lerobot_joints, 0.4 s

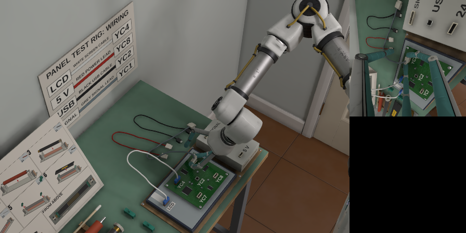R joints 108 42 -123 122 -123 62 112, 513 -140 60, 48 0 -88, -82 36 -45, 44, tips 0 -51 199, 13 -6 200, -20 4 203. Torso joints 387. Base. Camera 142 731 1437, 29 -56 -78, -89 -46 0
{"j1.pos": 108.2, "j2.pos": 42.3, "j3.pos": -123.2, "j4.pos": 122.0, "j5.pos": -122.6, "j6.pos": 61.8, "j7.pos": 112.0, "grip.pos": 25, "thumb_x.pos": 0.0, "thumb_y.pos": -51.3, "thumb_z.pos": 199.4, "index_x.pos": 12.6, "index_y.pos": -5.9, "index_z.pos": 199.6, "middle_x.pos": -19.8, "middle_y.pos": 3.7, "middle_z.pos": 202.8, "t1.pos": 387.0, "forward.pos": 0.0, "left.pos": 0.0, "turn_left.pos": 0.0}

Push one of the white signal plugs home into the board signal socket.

{"j1.pos": 108.3, "j2.pos": 43.2, "j3.pos": -122.8, "j4.pos": 112.4, "j5.pos": -103.4, "j6.pos": 58.2, "j7.pos": 95.0, "grip.pos": 17, "thumb_x.pos": 0.0, "thumb_y.pos": -51.6, "thumb_z.pos": 199.7, "index_x.pos": -4.6, "index_y.pos": -0.9, "index_z.pos": 196.1, "middle_x.pos": 0.9, "middle_y.pos": 1.1, "middle_z.pos": 196.9, "t1.pos": 386.8, "forward.pos": 0.0, "left.pos": 0.0, "turn_left.pos": 0.0}
